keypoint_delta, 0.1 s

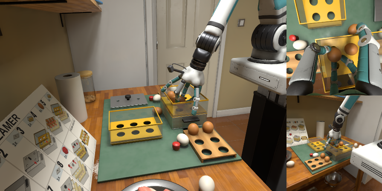R 152 330 731, -34 94 7, 74 22 64, 35, tips 0 -26 147, 89 -29 145, 15 21 147, -15 20 147, -90 -29 145. Base. Camera 459, -2 38 92, 100 4 0

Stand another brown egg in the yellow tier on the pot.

R497511500511504509489497490t500511495i500500500m494491496r505492496l500500500 B500500500
